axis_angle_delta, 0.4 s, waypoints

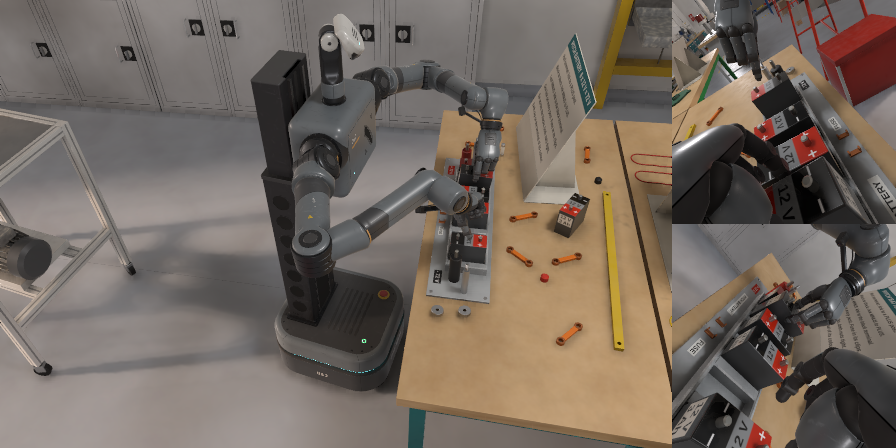R 484 -124 154, 33 5 -94, -1 100 5, 38, tips 17 9 123, 27 84 125, 6 44 74, -13 41 66. L 450 150 118, -10 0 -99, -28 96 3, 26, tips 17 -16 124, 26 -73 125, 6 -45 63, -14 -42 56. Base. Camera 624 -1269 1229, -31 66 -68, 93 37 -7

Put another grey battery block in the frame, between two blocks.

right position: -0.1 0.0 0.1; rotation: 0.40 -0.91 0.07 0.1; gripper: 3.8; thumb: 0.0 -0.1 0.0; index: 0.0 0.0 0.0; middle: 0.0 0.0 -0.1; ring: 0.0 0.0 0.0
left position: -0.2 0.0 -0.1; rotation: 0.16 -0.99 0.01 7.0; gripper: 1.1; thumb: 0.6 -3.4 -1.0; index: -0.3 3.2 -1.2; middle: 0.0 0.0 0.0; ring: 0.0 0.1 0.0
base: 0.0 0.0 0.0
